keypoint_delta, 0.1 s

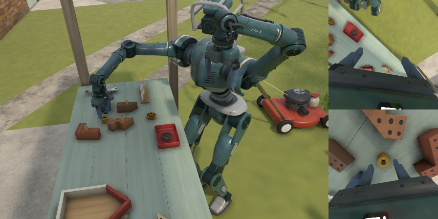R -368 864 1211, 0 100 0, -39 0 -92, 56. L 184 485 878, 0 100 0, 63 0 -77, 110. Base. Camera 919, -2 57 82, 100 4 0

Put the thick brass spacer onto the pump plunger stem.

R499521500500501500500501500 L500500500 B500500500
